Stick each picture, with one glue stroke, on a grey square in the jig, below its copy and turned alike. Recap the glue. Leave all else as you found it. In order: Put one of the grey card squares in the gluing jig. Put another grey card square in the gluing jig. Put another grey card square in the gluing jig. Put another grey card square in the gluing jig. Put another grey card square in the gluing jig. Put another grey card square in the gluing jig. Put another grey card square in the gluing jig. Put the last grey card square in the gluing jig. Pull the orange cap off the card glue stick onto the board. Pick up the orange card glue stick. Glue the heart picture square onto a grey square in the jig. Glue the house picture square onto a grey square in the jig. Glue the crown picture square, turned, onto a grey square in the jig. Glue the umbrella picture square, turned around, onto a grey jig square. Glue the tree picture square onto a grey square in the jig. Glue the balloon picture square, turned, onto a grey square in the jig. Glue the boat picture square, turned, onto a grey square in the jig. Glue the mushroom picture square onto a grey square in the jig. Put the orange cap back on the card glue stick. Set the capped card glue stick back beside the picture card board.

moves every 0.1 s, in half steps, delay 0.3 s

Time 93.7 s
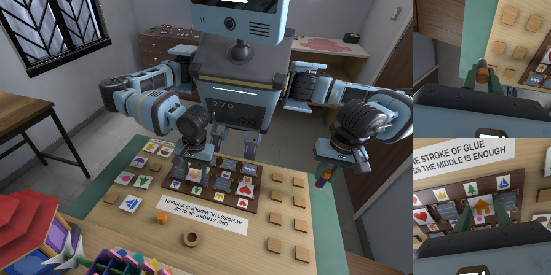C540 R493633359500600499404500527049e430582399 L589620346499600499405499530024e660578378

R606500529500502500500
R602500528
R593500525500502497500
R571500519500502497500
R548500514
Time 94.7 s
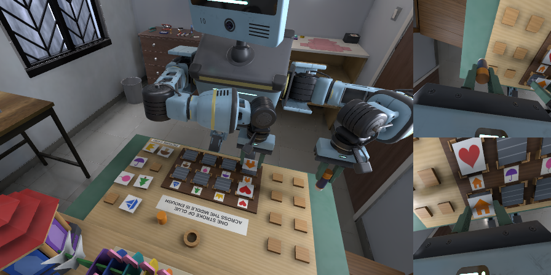C540 R542633372501600500405501530049e466580386 L590620346500600498405500530024e659579378

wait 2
R500508500
R500518500
R501524501
R500526500499500501500
R500520500
R500512500
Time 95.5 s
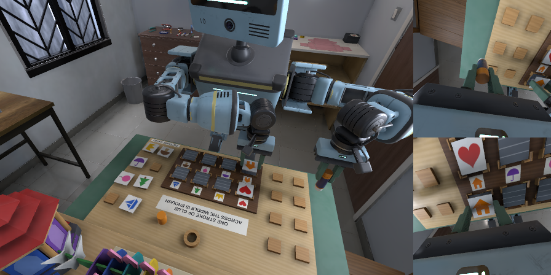C540 R542635372501600500405501530049e466582386 L590620346500600498405500530024e660579378

hold
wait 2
R500502500
R500500500500500500510
R500500500500500500509
hold
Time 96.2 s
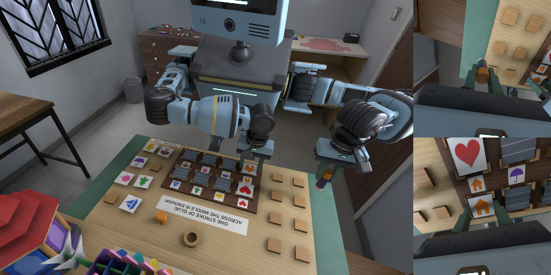C540 R542639371500600499405500530049e466583386 L590620346500600498405500530024e660579378

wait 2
R500494500
R499484501 L497500500
R496472501 L490500501
R487468504 L477500503
R458476512500502500500 L452502506e470480470
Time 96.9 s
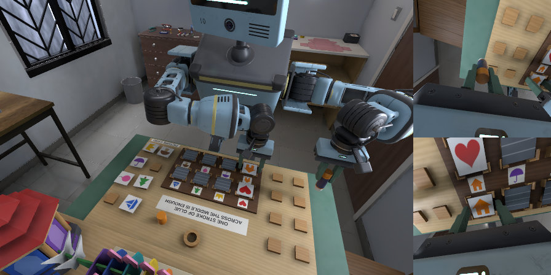C540 R542638371500600499405500530058e466583386 L590620346500600498405500530024e660579378

R425490519 L428502507e456476456
R403498525500502500500e405496522 L415502509
R395502529500502500500e400496530 L414504510
R394502530501504501500e397496539 L417502510
R394502530 L417502510
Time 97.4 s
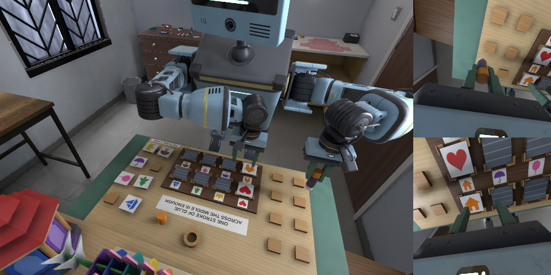C540 R534632374500600499405501531058e457580388 L580621347500600498405500530024e653575372

R391502530501502501500 L415502509
R391502530501502499500 L415502509
R393502529 L417502510
R393500529500502500500 L417504510e422488471
R395500529500504503500 L418504509e419484476
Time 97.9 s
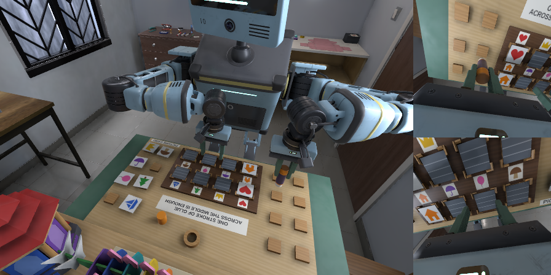C540 R505633382500600499406500533058e429580400 L557622350500600499405500530024e634571359

R395502529 L417502508
R393502529501502501500 L415502509
R393502529500502500500e440502612 L417502510
R397502527500504500500 L419502510
R404500526 L424504509
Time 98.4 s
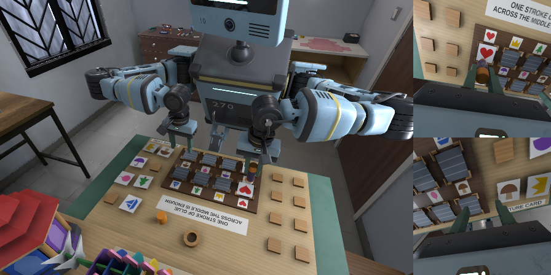C540 R476633391500600499406500535058e406583423 L535622353500600499405500530024e612568352

R425502522 L441504506
R448502516 L459502504
R473502507 L480500503
R490500501 L493500501
L499500499
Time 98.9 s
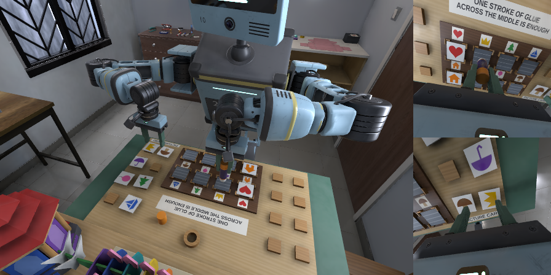C540 R450634398501600499407501537058e394585452 L514623356500600499405500530024e592568350

hold
hold
hold
hold
R500510500 L500506500
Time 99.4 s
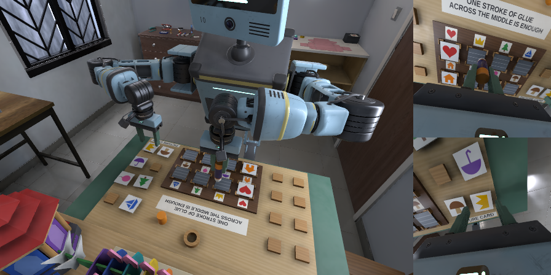C540 R447634399500600499407501537058e393585455 L512623356499600499405500530024e589568351

R500518500 L500512500
R500526500500502500500 L500516500
R500528500 L501518499
R500520500 L501514499
R500510500 L500506500
L500504500
hold
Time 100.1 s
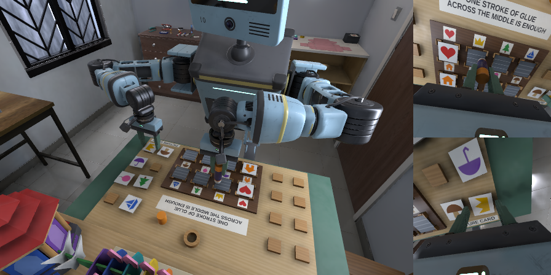C540 R447638399500600499408500538058e393587455 L512626356499600499405500530024e589570350

R500500500500500500489
hold
hold
R499500499500500500496
hold
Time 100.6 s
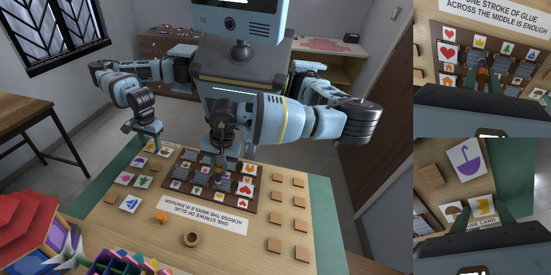C540 R447640399500600499408500538051e393587455 L512627356499600498405500530024e589570350

hold
R500500500
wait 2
R500494500 L507504499
R500484500 L516504496e517498500
R501472499e500488497 L527504493e525496500
R503468497 L534504491e531498500
R510476493500506500500 L534504491
R517490489500512500500 L528500491
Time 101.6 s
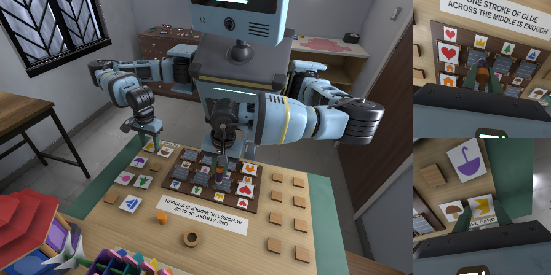C540 R447638399500600499408501538049e393587456 L513627356499600498405499530024e591570350

R532496479500520500500 L518488493
R549498470500528500500 L514474494
R566500459500540500500 L535472490
R579500451500548500500e539490401 L565482483
R589500447500552500500e552486396 L589492473e591500514
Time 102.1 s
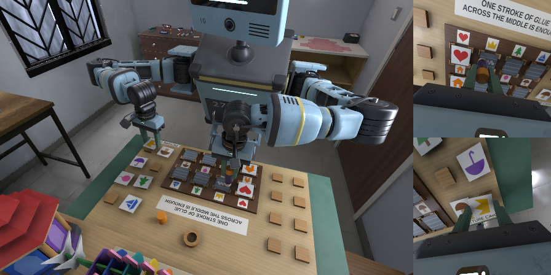C540 R449634397500600499410501544049e394585450 L520627354499600499405500530024e598570350

R593498443500556500500e557488399 L602494471
R596498440499558499500e569488402 L606492470
R596502443499558499500e576490409 L607500471
R594498442497558500500 L604494468
R594500442500558500500 L600498470
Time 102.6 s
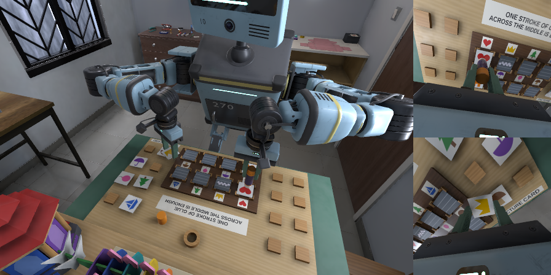C540 R472633383500600499439500579049e406582423 L538621348499600498405499530024e616568353

R594500442499558499500 L578498478
R593498443499558499500 L554498486
R589498444499556499500 L527498493
R582500449499550499500 L508498497
R563500461499538499500
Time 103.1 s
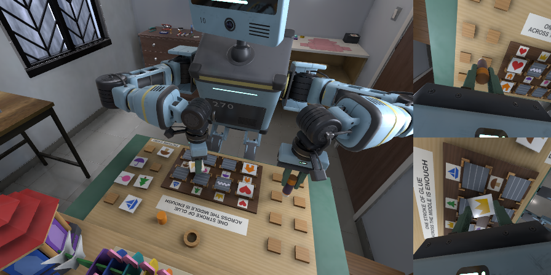C540 R497633367500600500488500599049e428580401 L564621340499600499405500530024e639573361

R542500474500526500500e544494484 L499500499
R520500486500514500500e525494491
R506502494e508498497
hold
hold
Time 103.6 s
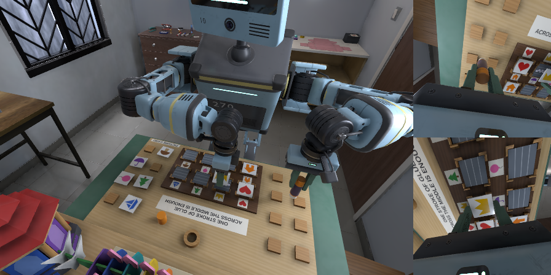C540 R516633355500600500528500596049e447580391 L567620339500600498405500530024e641573363

hold
R500508500
R500516500
R500524500
R500526500499500499500
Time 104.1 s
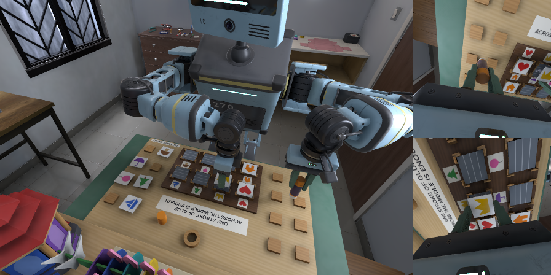C540 R517633354500600500530500595049e448579390 L567620339500600498405500530024e641574363

R500520500
R500510500
R500504500
hold
hold
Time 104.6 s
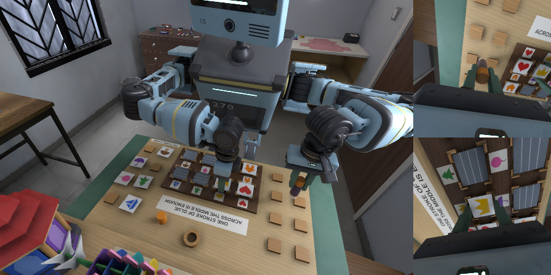C540 R517638354501600499530501595049e448582390 L567620339500600498405500530024e641574363

R500502500
R500500500500500500510
R500500500500500500509
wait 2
R500498500
R500492500
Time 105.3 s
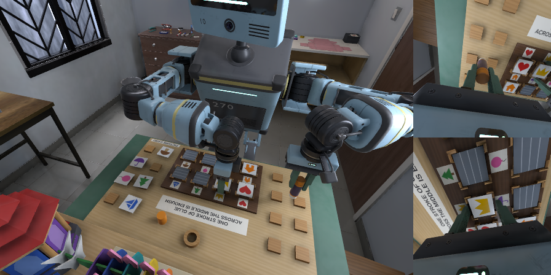C540 R517638354501600499530500595058e448582390 L567620339500600498405500530024e641574363

R499484499500502500500 L499500501
R494474500500504500500 L493500507
R487468504500508500500 L483500514
R459476513500524500500 L463502528e477484489
R425490522500540500500 L445504541e463484480
R403498527500552500500 L434502550e453484476
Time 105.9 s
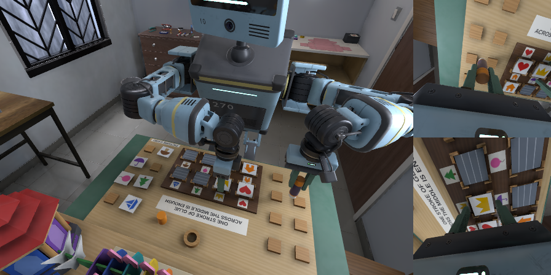C540 R517635354501600499531501595058e448581390 L567620339500600498405500530024e641573363

R396502532500556500500 L434502553
R394504533500558500500 L437502550
R394502533500560500500 L437504550
R396502532501560501500e420496570 L435504551
R394502530503560500500e427494574 L435504551
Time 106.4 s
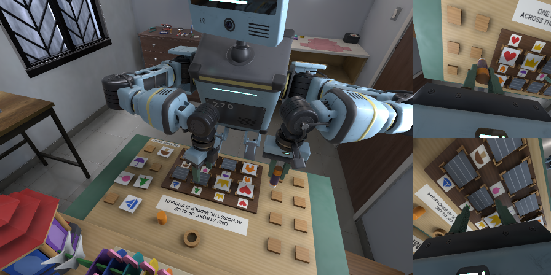C540 R497632360501600499564501577058e430578400 L553621350500600498405500530024e630570358

R393502532500560500500 L435502551
R394502533500560500500 L435502551e428484488
R394502533501558501500 L435502551e426482492
R397502530501558501500 L438504548
R408502527500552500500 L444504543
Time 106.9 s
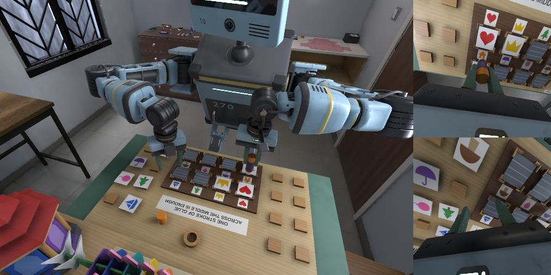C540 R469633369500600498595500531058e409579420 L536622364500600498405500530024e613567352

R424502523500542500500 L454502536
R452502514500526500500 L469502523
R475502506501514501500 L486502511
R490502501501506501500 L494502503
hold
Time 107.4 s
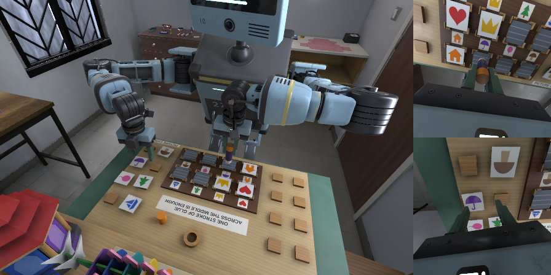C540 R443633378500600498598499482058e397581441 L521623377500600498405500530024e594564352

L500500500
hold
hold
hold
R500508500 L500506500
R500518500 L500510500
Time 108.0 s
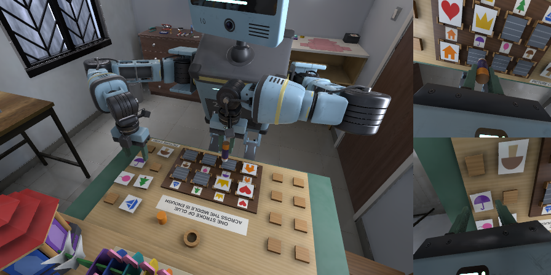C540 R440634379500600499597500475058e396581443 L519623379499600499405500530024e591564352

R500524500 L500516500
R500526500 L500516500
R500520500 L500512500
R500510500 L500508500
hold
R500502500
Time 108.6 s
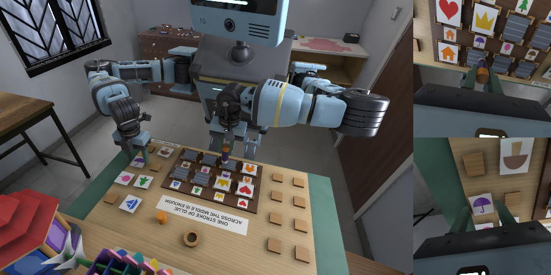C540 R440638379500600499597500475058e396583443 L519626379499600499405500530024e591566351

R500502500500500500489
hold
hold
R500500500500500500496
hold
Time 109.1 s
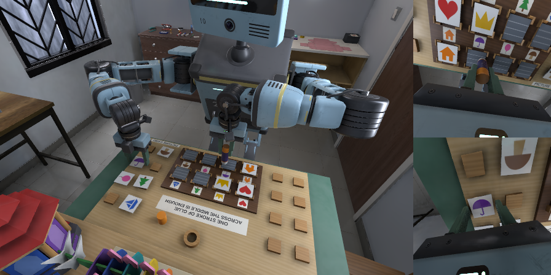C540 R440640379500600499597500475055e396584443 L519627379499600498405500530024e591566351

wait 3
R500492500 L507504499
R500484500 L516504496
R501472499 L528504491
R501468499500498500500e501482499 L535504490
R507476499500492500500 L534504491
R514488500500484500500 L530500493
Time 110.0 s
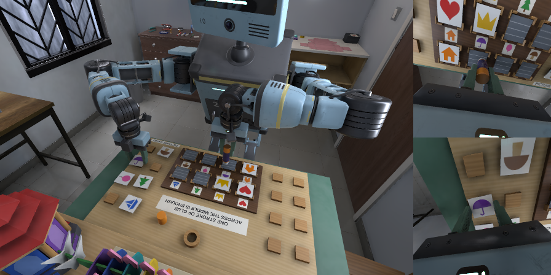C540 R440638379500600499597500475049e396583443 L521627378499600499405499530024e593566351

R525498500501472499500 L520488494e521488504
R538500498501460499500 L514474494
R554500500499446499500 L531472483
R564500501499436499500 L559482469
R571498500500426500500 L583490456
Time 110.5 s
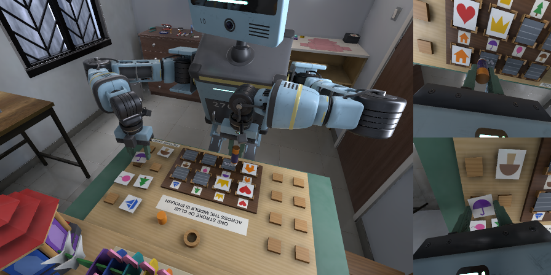C540 R444633378500600499600500491049e397581441 L528625376499600499405500530024e600566351

R575498498500422500500e525490449 L594496450
R575500498499422499500 L599496449e608516533
R574500500499422499500 L597496450e603514540
R575498501500422500500 L597494450e595514546
R575500501500422500500 L593498451
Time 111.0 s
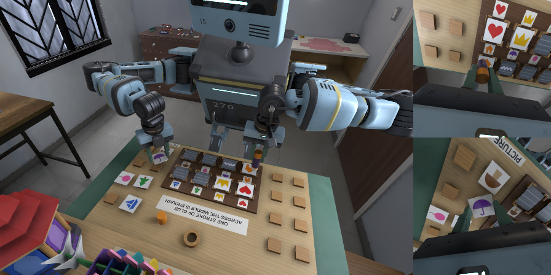C540 R460633378501600499588500547049e402580430 L544622367499600499405499530024e620568354

R575498498500420500500 L576496460
R574500500500422500500 L552498473
R574500500499422499500 L528498486
R574500500499422499500 L510500493
R574500500500420500500
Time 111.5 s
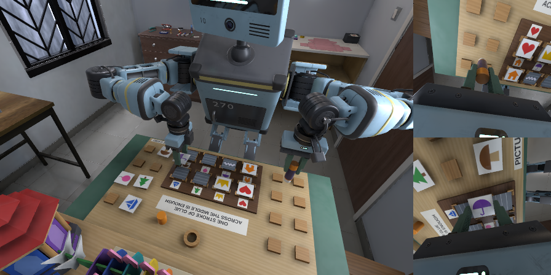C540 R482633378501600499527501596049e412579416 L569620353499600499405500530024e645572365

R574500500500420500500e559498454
R574500500500422500500
R574498500500422500500
R574498500499422499500
R572500498499424499500
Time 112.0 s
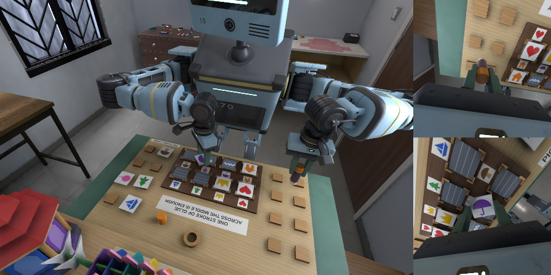C540 R502633377501600500455501589049e426580402 L572620351500600498405500530024e647574367

R564500498500432500500
R551500500499446501500
R533500501499466499500
R514502500500484500500
R504502499500494500500
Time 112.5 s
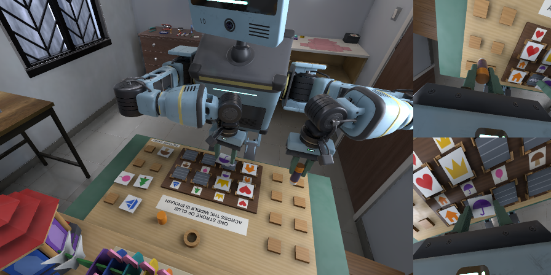C540 R521633377501600500409501541049e443581392 L572620351500600498405500530024e647574367

hold
hold
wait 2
R500508500
R500518500
R500524500e497506500
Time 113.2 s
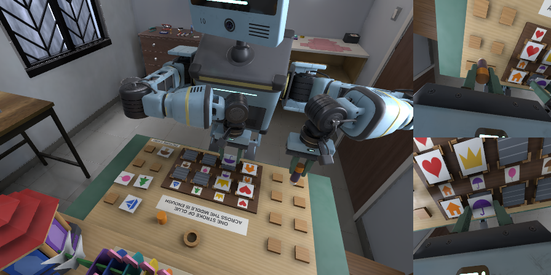C540 R524633377501600499405501530049e447581390 L571620351500600498405500530024e647574367

R500526500
R500520500
R500512500
hold
hold
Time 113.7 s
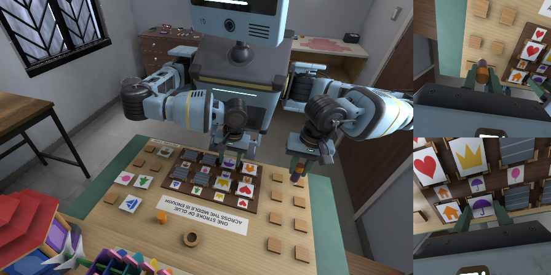C540 R524638377501600499405501530049e447583390 L572620351500600498405500530024e647574367

hold
R500502500
R500500500500500500510
R500500500500500500509
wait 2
R500498500
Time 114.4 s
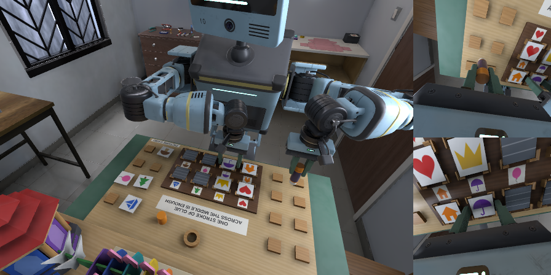C540 R524639377501600499405501530059e447584390 L572620351500600498405500530024e647574367

R500492500
R500484500 L499500501
R496474499 L487500501
R484468496 L470500504
R456476488500498500500 L439502507
R426490478500496500500 L410502509e425478454
